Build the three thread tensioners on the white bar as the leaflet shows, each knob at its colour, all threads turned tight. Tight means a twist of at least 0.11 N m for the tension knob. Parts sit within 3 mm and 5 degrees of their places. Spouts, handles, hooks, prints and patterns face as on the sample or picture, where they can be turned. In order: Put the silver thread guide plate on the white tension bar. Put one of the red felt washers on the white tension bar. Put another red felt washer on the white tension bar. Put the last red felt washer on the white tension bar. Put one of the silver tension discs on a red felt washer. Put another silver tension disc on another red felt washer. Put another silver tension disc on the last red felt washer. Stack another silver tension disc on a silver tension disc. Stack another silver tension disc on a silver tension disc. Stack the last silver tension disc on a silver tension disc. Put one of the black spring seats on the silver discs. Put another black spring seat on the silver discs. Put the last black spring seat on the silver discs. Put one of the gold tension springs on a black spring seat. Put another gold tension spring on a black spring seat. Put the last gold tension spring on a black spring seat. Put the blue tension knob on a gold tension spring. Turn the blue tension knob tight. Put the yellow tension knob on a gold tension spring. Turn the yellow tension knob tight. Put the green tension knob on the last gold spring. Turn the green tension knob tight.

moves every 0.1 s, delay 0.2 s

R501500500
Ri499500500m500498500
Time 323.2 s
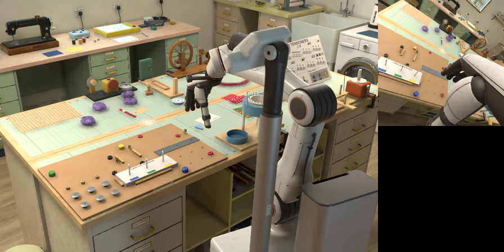C527 R506677633500600500458501591136t521485675i530648677m506649678r482650673l460647646e579614516

Ri497500500m500473498r500485502l500497502
Ri494500500m501437479r501441491l502469509
Ri493500499m502425446r502417458l509424494
Rm503449440r503434425l510416453
Rm502480460r502472437l506450436
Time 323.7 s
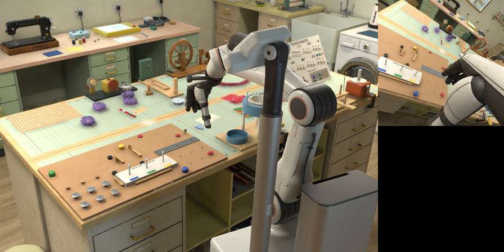C527 R506677633500600500458501591133t521485675i528648677m506629677r482637674l460643648e579614516

Rm501496486r501496470l501488454
Rm500499491r501500493l500502481
Rr500500497
Rl501501496 B504502500
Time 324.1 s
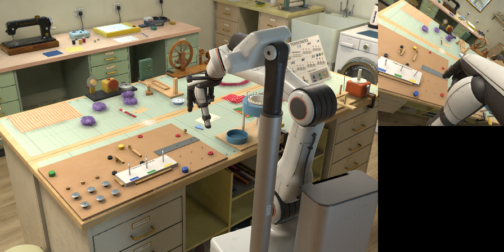C527 R506677633500600500458501591097t521484675i522643678m509562612r485557597l469554592e579614516

B514508500
B527516500
B539524500
R497501502 B546527500
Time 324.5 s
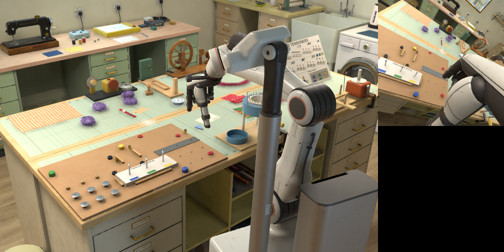C527 R505677634500600500458500591097t521484675i522643678m509562606r486557594l470555585e577614518

B548528500
B545527500
B539523500
B527516500
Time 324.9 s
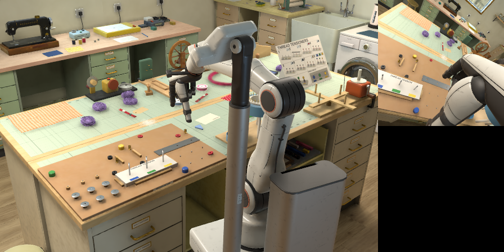C527 R489677645500600500458500591097t521484675i522643678m509562606r486557594l470555585e560614530

B514508500
hold
hold
hold
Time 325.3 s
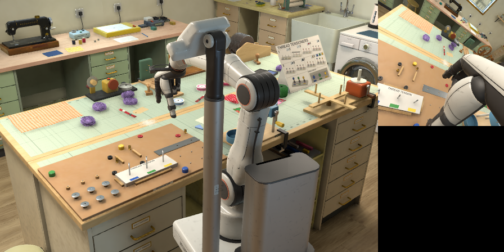C527 R473678656501600499458501591097t521484675i522643678m509562606r486557594l470555585e547614539

hold
hold
hold
hold
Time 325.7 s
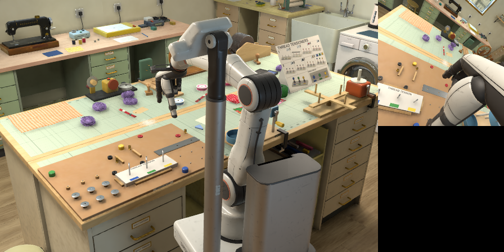C527 R475677655500600500458501591097t521484675i522643678m509562606r486557594l470555585e548614538

R501506505t500503501i500499500
R502514511500499501500t500509501i500493500
R504526520499497501500t500511501i500492499
R505534528499496502500t500512500i500492499
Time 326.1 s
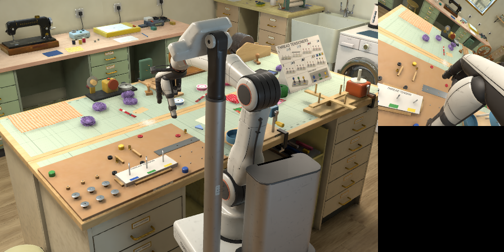C527 R474679656500600500458500591093t522486676i522640679m509562606r486557594l470555585e547614539

R505541533499496502500t500512500i500491499
R505543534500496502500t500512500i500488500
R505543534500496503500t500513500i500487500
R506544535500497503500t500512500i500487498
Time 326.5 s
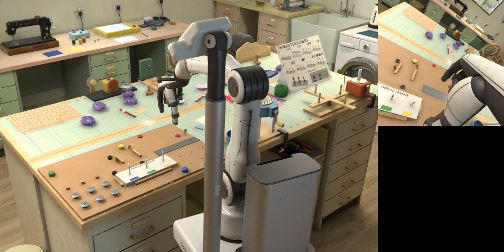C527 R476692667499600497453502588073t522501677i522630678m509562606r486557594l470555585e541613548

R506543535501497503500t500511500i500488491
R505542534501496503500t500509496i501488483
R506543534500496502500t500509490i502490482
R506543535500496502500t501510483i501496491
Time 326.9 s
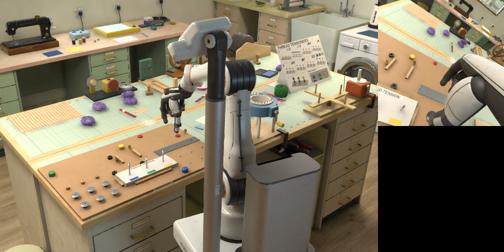C527 R477712681496600495448502585048t522516677i522611674m509562606r486557594l470555585e534613565

R505542534500496503500t500505488i500498496
R505542534501497503500t501504490
R505541532501497502500t500502499i500498499
R504539529501497502500t500509497i501492497m500500497r500501497l500501497
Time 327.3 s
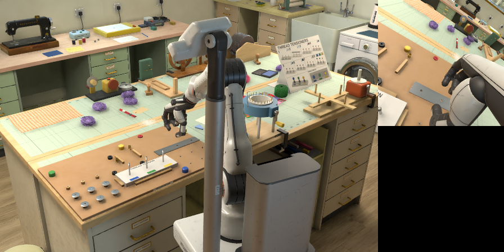C527 R480733698493599492441502581031t523529660i523601657m509562606r486557594l470555585e530620587

R503529521501498502500t500502498i500499500m501500500r500501500l501500500
R502517512501499502500t501500497i500503501m500500501r500500501l501500501
R501507506
Rt500499499
